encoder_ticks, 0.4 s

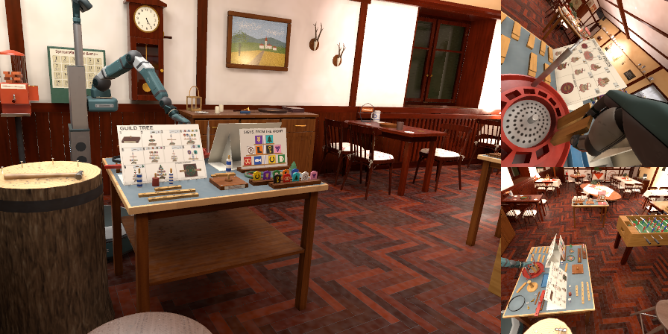R joints 56 55 87 -8 -14, 454 -570 929, -2 -23 -97, 70 -70 15, 12, tips 16 28 124, 16 64 125, 6 45 63. Torso joints 724. Base. Camera -237 -2679 1311, 47 85 -25, 88 -47 5
2684,2672,3036,1952,1894,12,16,28,124,16,64,125,6,45,63,724,0,0,2048

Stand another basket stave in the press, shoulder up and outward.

2689,2694,2974,2032,1889,0,17,38,122,17,56,123,6,45,63,724,0,0,2048
